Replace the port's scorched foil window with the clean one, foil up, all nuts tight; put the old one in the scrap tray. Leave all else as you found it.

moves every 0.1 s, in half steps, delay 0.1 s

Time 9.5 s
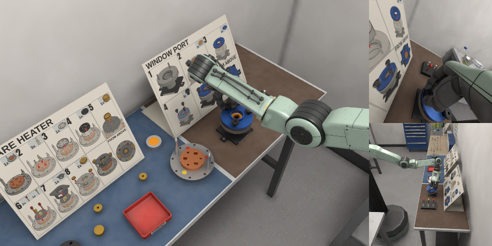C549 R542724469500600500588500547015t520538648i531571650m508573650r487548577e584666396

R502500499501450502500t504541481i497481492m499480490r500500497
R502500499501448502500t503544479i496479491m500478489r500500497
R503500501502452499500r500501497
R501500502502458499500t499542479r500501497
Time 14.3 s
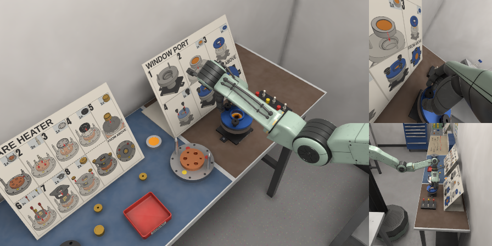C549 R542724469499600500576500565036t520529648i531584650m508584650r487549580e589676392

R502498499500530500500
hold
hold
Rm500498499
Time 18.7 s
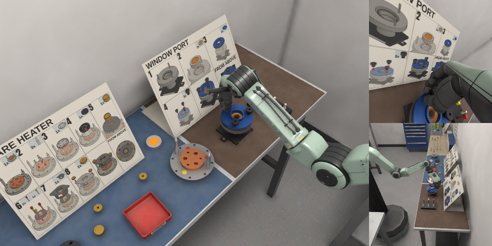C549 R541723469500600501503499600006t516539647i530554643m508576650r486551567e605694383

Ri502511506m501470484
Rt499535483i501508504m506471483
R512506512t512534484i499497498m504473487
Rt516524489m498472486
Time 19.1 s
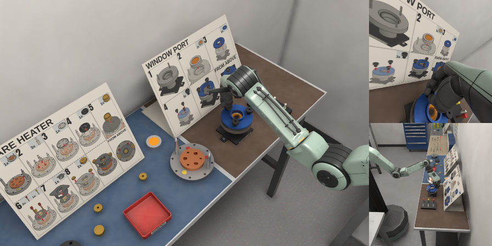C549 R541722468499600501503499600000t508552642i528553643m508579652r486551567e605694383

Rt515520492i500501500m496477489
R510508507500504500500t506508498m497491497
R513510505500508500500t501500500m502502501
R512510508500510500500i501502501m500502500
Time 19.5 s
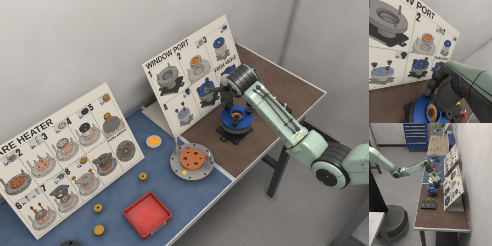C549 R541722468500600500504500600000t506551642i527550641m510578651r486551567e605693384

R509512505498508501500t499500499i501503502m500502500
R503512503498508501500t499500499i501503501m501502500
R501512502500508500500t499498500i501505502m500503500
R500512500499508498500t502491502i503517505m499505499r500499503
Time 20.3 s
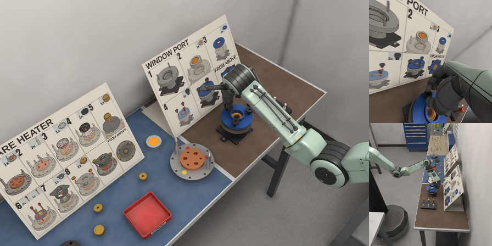C549 R542722469500600501514499599023t514533647i529566644m510586651r487549573e603692384

R501516506497510499500t502502501i501516503
R502502504500508500500t498506500i500491501m499499500
R504498498500508500500i500484500r500500501
R501498497500508500500i500488499
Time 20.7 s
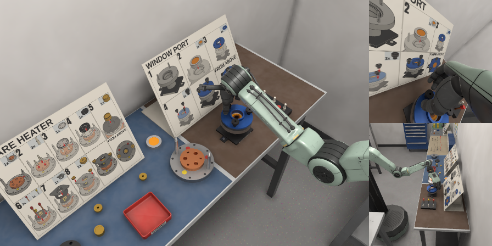C549 R542724470500600500520500598044t520527649i531596651m509584650r487548579e603692384

R500500500500510500500
R498502501500532500500i500498500
R498500501500558500500i500499500
R499498498499570498500
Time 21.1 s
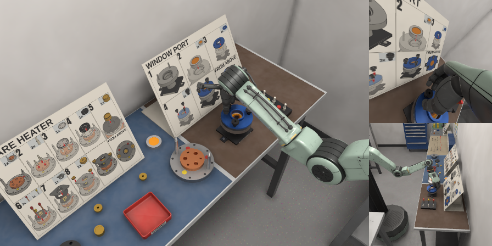C549 R543724469499600500533500594037t519528649i531584650m508584650r487548580e600689385

R500498500499570498500
R500498500500562500500
R500500500500554500500
R500500500499548498500
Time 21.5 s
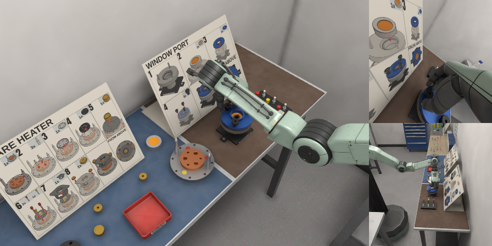C549 R543724469499600500575500566036t519528649i531584650m508584650r487548580e589676392

R500498500499532498500
hold
hold
Rt500501500i500499500m500499500
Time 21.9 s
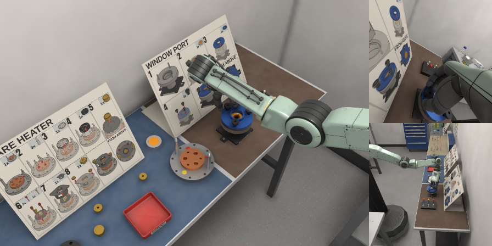C549 R542724469500600500589500546036t519528649i531584650m508584650r487548580e584665397

Rt500503500i500498500
Rt501513497i499493499m500494498r500500498
R500500500t500502500i500498500m500498500r500500501
Rt501509498i500495499m500495499r500500499
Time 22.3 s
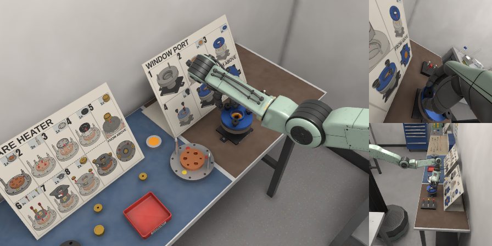C549 R543724469500600500589500546029t520533648i530581650m508582650r487548579e584665397

Rt502519494i499491497m500491497r500500497
Rt504535486i498482494m499483493
Rt505540482i498482494m499482492r500500496
Ri498482494m499482492r500500497
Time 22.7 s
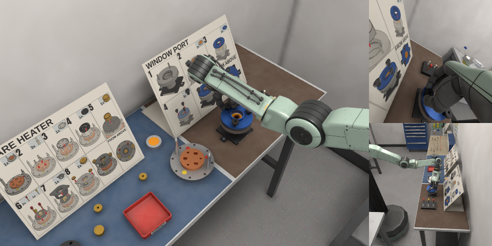C549 R542724469500600500589500546016t521539647i530574648m508576648r487548576e584666396

R503498503500488500500t504539482i497482494m500482492r500500497
R503498503500472500500r500501497
R503498503501462502500r500501497
R502500504500460500500r500501497
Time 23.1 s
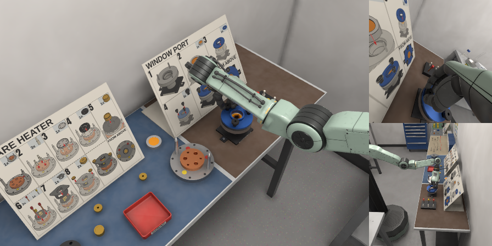C549 R542724469500600500584500555014t521540647i530573649m507575648r487549573e586670394

R502500504500462500500
R502500504500462500500t503540481r500501497
R500500504502460499500
R500500504503460501500
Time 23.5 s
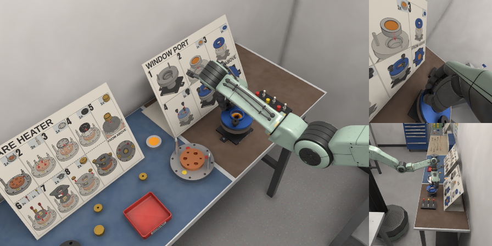C549 R542724469500600499564500577014t521540647i530572649m508575648r487550569e592680390

R500500504501462502500r500501499
R500500504500462500500
R500500504500460500500
R500500504501460502500
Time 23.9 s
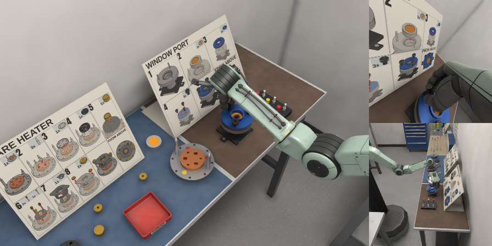C549 R542724469500600500539500592014t520540647i530572648m508575648r487551567e598687386

R500500504501462502500
R500500504500462500500
R498500505502474499500
hold
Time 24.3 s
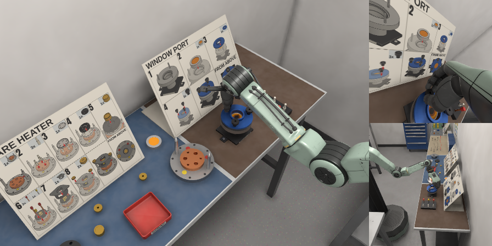C549 R542724469500600499511501599014t520540647i530572648m508575648r487551567e604693384

R498500505501498502500
hold
R499502503500500500500
hold
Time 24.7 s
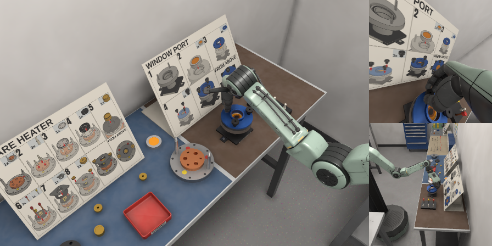C549 R542724468500600500507500600014t520540647i530572648m508575648r487551567e605693383

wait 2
R500500500
hold
R499502503
hold
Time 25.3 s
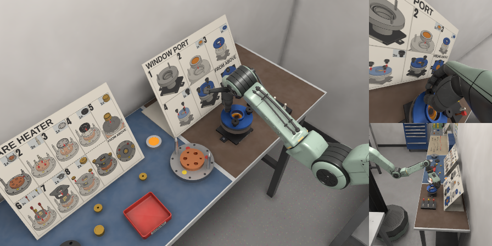C549 R542724468500600500507500600014t520540647i530572649m508575648r487551567e605694383

hold
R498500505500502500500t502523491i499491497m500489496
R498500505500504500500t500502500i500499500m500499500
R498500505500506500500t500499500i500501500m500501500
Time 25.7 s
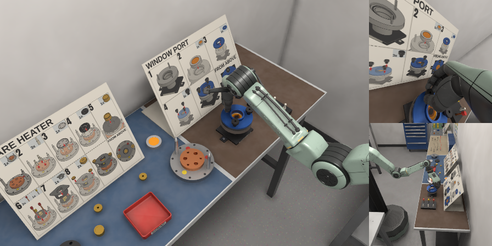C549 R542724468500600500508500600015t520540647i530572649m508575648r487551567e605693383

R498500505500506500500
R497500503500506500500t501501499i500502500m500501500
R499498503501508502500t501501499i500502500m500501500
R501496502500508500500t501498499i500505500m500505500
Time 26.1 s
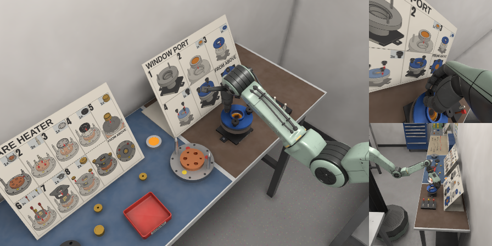C549 R542724469500600500512500599020t519536648i530573649m508577648r487551567e604692384

R503496503500508500500t501493500i500508501m500508501r500498505
R522498514500510500500t500492501r500497508
R541500528500512500500i500505501m500503501r500498509
R536500537500512500500t499499500r500499507
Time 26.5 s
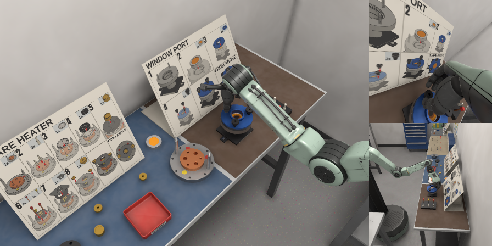C549 R544723470500600500519500598034t520529648i530581650m508584649r487549572e603692385

R520500541500512500500t500505500
R498500540500514500500t501509500r500500503
R477500532502514499500t504510500i501501500
R465500515502512499500t507507500
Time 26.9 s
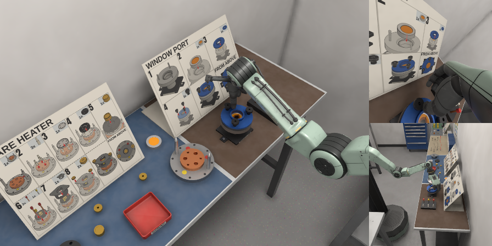C549 R549723478500600499528501596039t514525649i530583650m508584650r487548579e603689390

R460500494500512500500t507502500
R469498474500514500500t505499500
R484498463502514499500t502496500
R505500461500512500500t500495501
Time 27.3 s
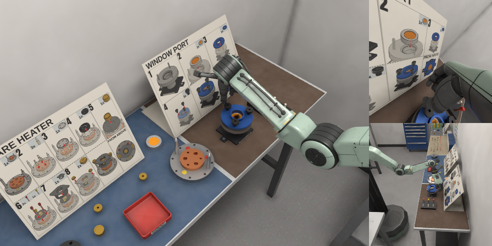C549 R542723478500600500537500593030t522534648i531584650m508584650r487548580e597683392

R520500467500512500500t498494501
R535500480500514500500t495494501
R543502494500514500500t492497500
R541500515499512498500t491502499
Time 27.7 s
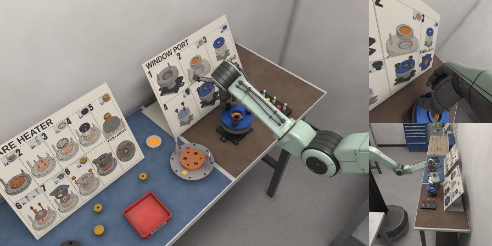C549 R544723471500600501546500589039t526525649i531584650m508584650r487548580e598686388

R532500532499512498500t493506499
R511500541500514500500t497509499
R491500539500514500500t502510499
R474498525500512500500t505508499
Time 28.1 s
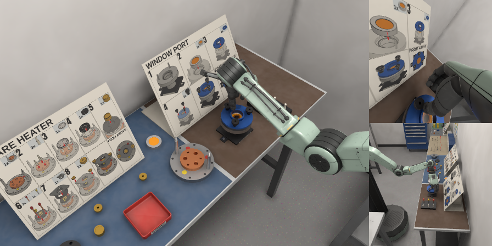C549 R551723475500600500554500584042t514522649i531584650m508584650r487548580e599685391

R462498508500512500500t508504500
R462498488500514500500t507499501
R472498471500514500500t505495502
R489500461500512500500t502492502
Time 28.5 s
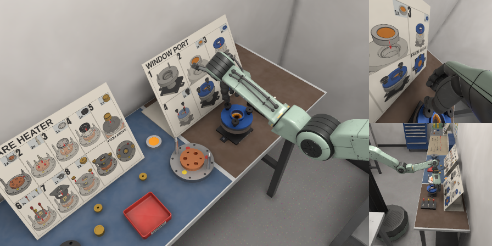C549 R545723478500600500563500577027t520538647i531584650m508584650r487548580e592677395

R508500459500512500500t499490502
R527502466500512500500t495490501
R541502480500512500500t491493501
R545500502499514498500t491499500
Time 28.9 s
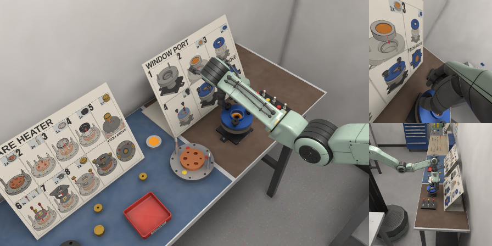C549 R544723472500600500569500572036t527529649i531584650m508584650r487548580e592680391

R536500523497514499500t494504499
R518500536498512501500t498506499
R500500539500512500500t502508499
R481498532500514500500t505507500
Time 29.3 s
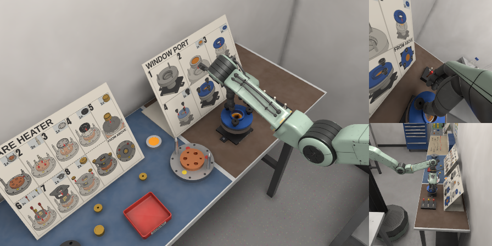C549 R552723473500600500577500564041t513523649i531584650m508584650r487548580e594680393

R465496520502514499500t510505500
R459496501502514499500t513499501
R462500479500514500500t509494501
R470502463501512502500t505491502
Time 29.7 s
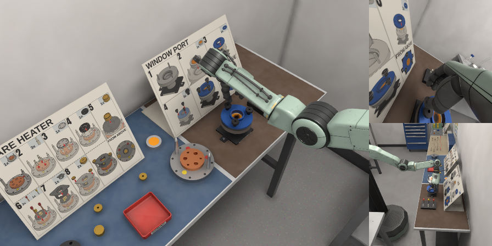C549 R548723478501600500583499556028t519537647i531584650m508584650r487548580e588668399

R481502456501510502500t500491502
R490500467500508500500t498494501
R496500486t496499500
Rt496501500
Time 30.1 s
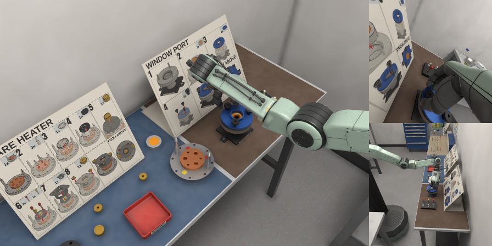C549 R543723469500600501587500549038t524527649i531584650m508584650r487548580e585667396

hold
hold
hold
R524496494
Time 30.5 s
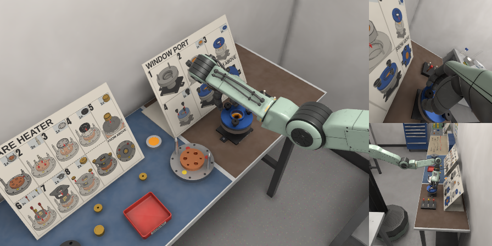C549 R543723469500600500587500549037t520528649i531584650m508584650r487548580e584667396

R547496492
R551500502
R542500516t500504499
R525500533t501507499
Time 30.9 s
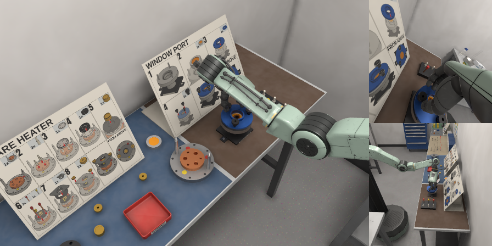C549 R548723468500600500587500549041t519524649i531584650m508584650r487548580e590675394

R508500542t504509499
R486500539t506507499
R467500530t512505500
R458498508t511498501
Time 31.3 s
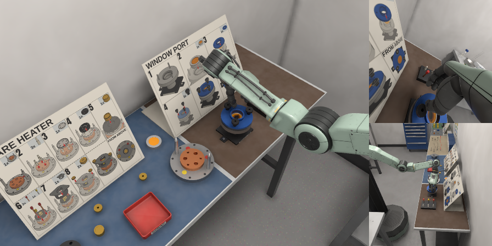C549 R553723475500600500587500549031t513534647i531584650m508584650r487548580e590671398

R460500485t505496501
R477498468t499495501
R496498462t497495501
R518500466t495495501
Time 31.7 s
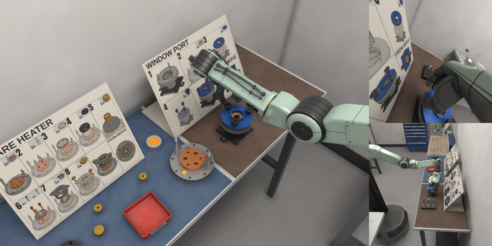C549 R545722474500600500587499549033t526532648i531584650m508584650r487548580e585665398

R533500475t492498500
R541500495t492502499
R540500515t494506499
R527500532t497508499
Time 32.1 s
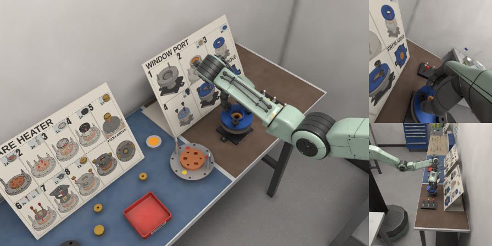C549 R549722468500600501587500549043t519521649i531584650m508584650r487548580e590675394

R510502542t502510499
R486500539t505508499
R466500528t510505500
R458498510t511499501
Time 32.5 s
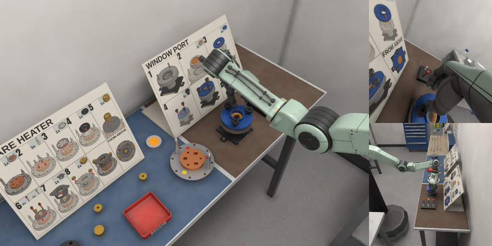C549 R552722475500600500587500549031t510533647i531584650m508584650r487548580e590671398

R461500486t508494502
R475500467t504491503
R493500459t500490502
R514500463t496490502
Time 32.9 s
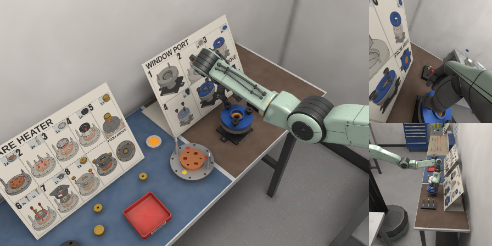C549 R545722474500600500587500549029t526535648i531584650m508584650r487548580e585666398

R532500473t492494501
R541502495t491499500
R540502515t493504499
R527500532t496508499
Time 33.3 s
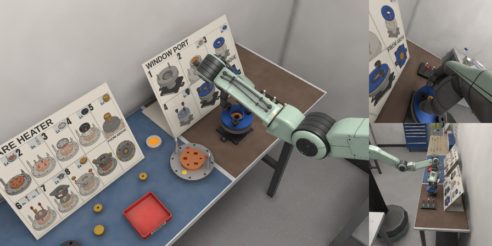C549 R549722468500600501587500549045t521519650i531584650m508584650r487548580e590675394

R510500542t501511499
R490500542t506512499
R469500529t510508499
R458498510t515503500
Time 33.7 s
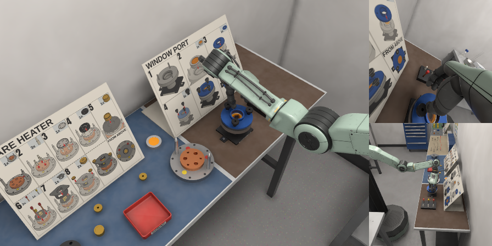C549 R552722475501600500587500549035t508530647i531584650m508584650r487548580e590672398

R459500485t508497501
R467498464t504495501
R480498454t501495501
R491500469t498496501
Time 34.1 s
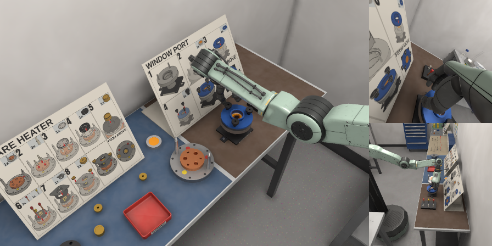C549 R544722473500600500587500549032t524532648i531584650m508584650r487548580e585665398

R499500492t496498501
Rt496499500
hold
Rt499502500i500498500m500499500
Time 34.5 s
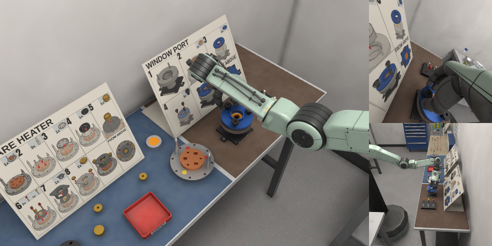C549 R543722469500600500587500549036t521529649i531584650m508584650r487548580e585667396

R499502498t500502500i500499500
R499504498t500507499i499497499m500497499r500500498
Rt500502500i500497500m500498500r501500500
Rt500504500i500494500m500495500r500500501
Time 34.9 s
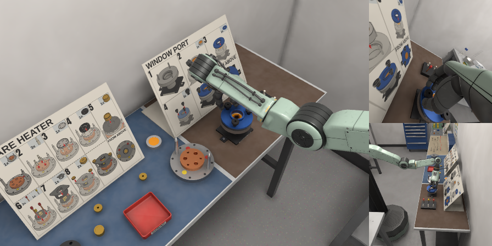C549 R543722469500600500587500549032t520531649i531582650m508583649r487548579e585667396

Ri500492501m500492501r500500501
Rt500503500i500496500m501496500
R500500500t499503500i500496500m500495500
Rt499504500m500497500
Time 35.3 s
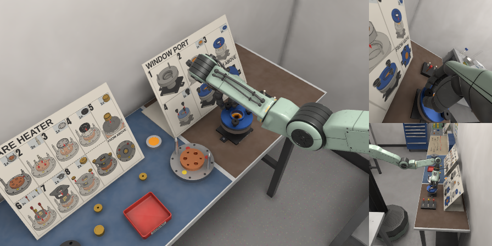C549 R543723469500600500587500549021t520535649i531575650m508576650r487548580e585667396

Rt500502499m500498499
Rt501509497i499495498m500496498r500500497
Rt502515495i499492497m500493497r500500496
Rt502516495
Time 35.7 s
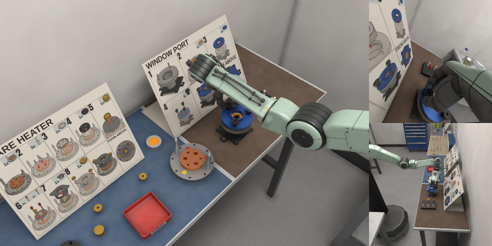C549 R543723469500600500587500549018t520536648i531573650m508574650r487548579e584667396

R500498500t501516496i499492498m500492497r500500496
R500496500500496500500t501510498i499495499m500495498
R500496500500478500500r500500497
R500498500500458500500r500501497
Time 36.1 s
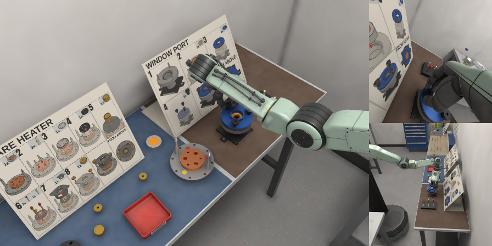C549 R543722469500600500587500550017t520538648i531573650m508574649r487549574e585668396

R502500499500450500500t501511497i498494498m499494498r500501497
R502500499500446500500t501514496i498493497m499493497r500501497
R500500500500436500500t501516495i498492497m499492497r500501497
R500500500501428502500m500493497
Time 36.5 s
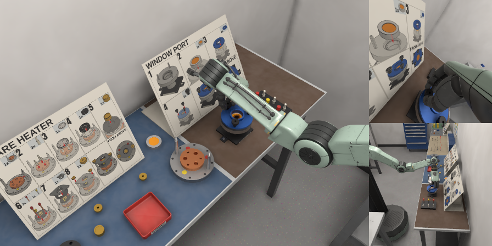C549 R543722469500600500564500577017t520537648i530573650m508574649r487550570e592680390

R502502499501424502500r500501498
R502502499501422502500r499502499
R500500500500422500500
R501500502500424500500
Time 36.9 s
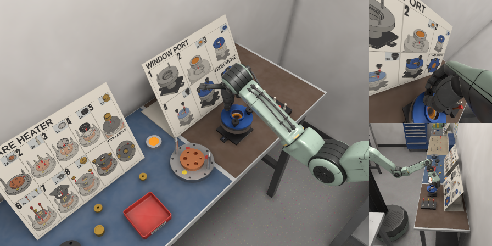C549 R543722469500600500512500599016t520538648i530573649m508574649r487551568e604693384

R501500502499426503500
R500500500499428503500
R501500502499444503500
R501498502499472503500
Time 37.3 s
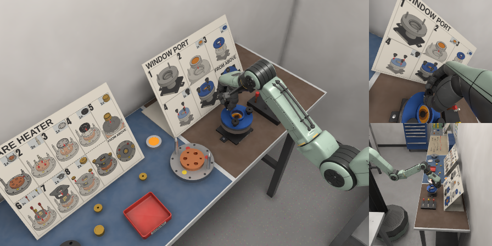C549 R543722469501600500462500593016t520538648i530573649m508574649r486552568e613697384

hold
hold
Rt501510497i499495498m500495498
hold
